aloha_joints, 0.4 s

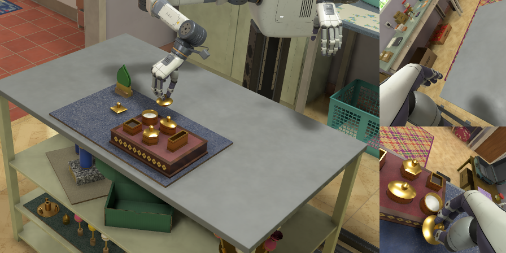R joints 67 85 -70 107 50 -87 89, 479 -551 127, 0 0 -100, 40 -91 0, 6, tips 16 36 124, 23 58 125, 6 56 125, -10 41 58, -21 41 53. L joints 120 17 -93 115 -98 88 -82, 450 -29 290, 0 0 -100, -100 0 0, 96, tips 15 12 123, 21 -106 124, 4 -106 125, -13 -107 122, -28 -104 102. Torso joints 645. Base. Camera 2106 -820 1087, -82 18 -55, 17 98 7
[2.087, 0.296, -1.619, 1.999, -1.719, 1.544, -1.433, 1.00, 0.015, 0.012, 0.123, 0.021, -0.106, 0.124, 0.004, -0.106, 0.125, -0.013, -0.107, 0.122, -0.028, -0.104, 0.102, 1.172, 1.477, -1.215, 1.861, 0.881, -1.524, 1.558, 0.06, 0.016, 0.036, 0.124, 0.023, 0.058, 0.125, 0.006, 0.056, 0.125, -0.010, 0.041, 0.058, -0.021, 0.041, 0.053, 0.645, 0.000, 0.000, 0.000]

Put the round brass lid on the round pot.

[2.087, 0.296, -1.619, 2.001, -1.719, 1.544, -1.432, 1.00, 0.015, 0.012, 0.123, 0.021, -0.106, 0.124, 0.004, -0.106, 0.125, -0.013, -0.107, 0.122, -0.028, -0.104, 0.102, 1.262, 1.384, -1.257, 1.591, 0.883, -1.449, 1.388, 0.00, 0.017, 0.052, 0.118, 0.022, 0.049, 0.122, 0.006, 0.048, 0.121, -0.010, 0.042, 0.057, -0.021, 0.041, 0.052, 0.646, 0.000, 0.000, 0.000]
